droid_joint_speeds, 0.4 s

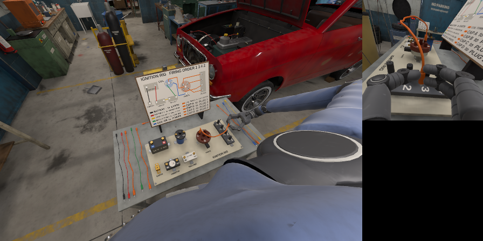R joints 50 82 -103 77 -13 77 108, 472 -629 932, 12 95 -29, 99 -9 10, 4, tips 0 -15 159, 15 10 160, -15 13 160. Torso joints 916. Base. Camera 122 -44 1725, 56 -26 -79, -43 -90 -1

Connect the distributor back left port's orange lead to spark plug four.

[-0.67, -0.04, 0.69, -0.05, 0.43, 0.11, 0.47, 1.00, 0.000, 0.000, 0.000, 0.000, 0.000, 0.000, 0.000, 0.000, 0.000, 0.000, 0.000, 0.000, 0.002]
